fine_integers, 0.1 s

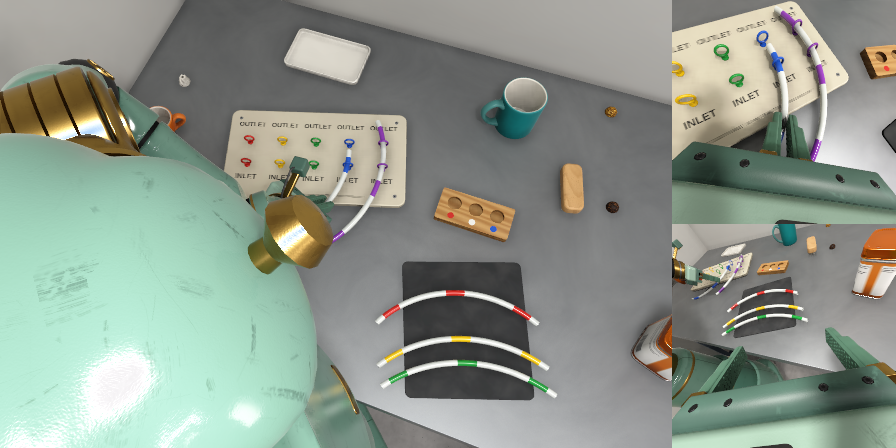R 352 -235 988, 29 78 -55, 91 -41 -9, 110. L 272 337 885, 61 21 -77, 31 -95 -1, 8. Base. Camera 123 -71 1823, 15 36 -92, 88 -47 -4
35190,-23455,98844,-20041,-12281,-9942,11000,27245,33712,88538,-28107,-4386,-10206,832,0,0,0

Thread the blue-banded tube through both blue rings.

35185,-23462,98843,-20039,-12282,-9944,11000,28619,34181,88620,-27632,-5636,-9948,31,2,1,0
